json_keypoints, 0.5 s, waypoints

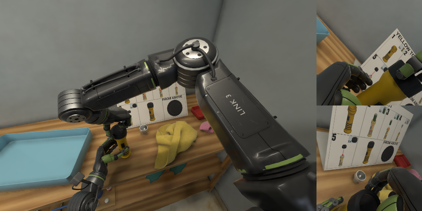R 463 -11 175, -1 0 -100, 60 -80 0, 57, tips 15 9 125, 23 81 126, 6 80 125, -10 40 66, -22 39 59. L 460 -5 93, 36 -93 0, -93 -36 0, 58, tips 15 -10 124, 21 -83 125, 4 -83 125, -12 -84 122, -28 -86 109. Base. Head -22 38. Camera 102 -32 553, 73 -30 -62, -37 -93 0
{"right": {"points": [463.7, -10.9, 294.8, 439.9, 19.5, 174.9, 486.0, -41.6, 174.8], "thumb": [15.2, 9.1, 124.8], "index": [23.5, 81.4, 125.7], "middle": [6.3, 79.8, 125.4], "ring": [-9.8, 40.2, 65.9], "little": [-21.6, 39.0, 59.4]}, "left": {"points": [416.8, 106.6, 93.5, 423.5, -19.3, 93.5, 496.0, 8.4, 93.2], "thumb": [14.7, -10.3, 124.1], "index": [21.0, -82.9, 125.4], "middle": [4.0, -83.0, 125.4], "ring": [-12.2, -84.0, 121.9], "little": [-27.6, -85.7, 109.4]}, "base": [0.0, 0.0, 0.000], "head": [-0.384, 0.665]}

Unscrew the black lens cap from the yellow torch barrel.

{"right": {"points": [464.2, -11.3, 294.0, 452.2, 21.3, 174.1, 474.6, -43.9, 173.9], "thumb": [15.0, 13.3, 123.8], "index": [23.6, 74.3, 124.8], "middle": [6.3, 73.0, 124.5], "ring": [-10.0, 40.3, 65.7], "little": [-21.4, 39.0, 59.5]}, "left": {"points": [416.6, 106.6, 93.5, 423.1, -19.4, 93.6, 495.9, 8.4, 93.3], "thumb": [14.8, -10.1, 124.0], "middle": [4.1, -83.3, 125.4], "ring": [-12.2, -84.3, 121.8], "little": [-27.6, -86.2, 109.5]}, "base": [0.0, -0.2, 0.000]}
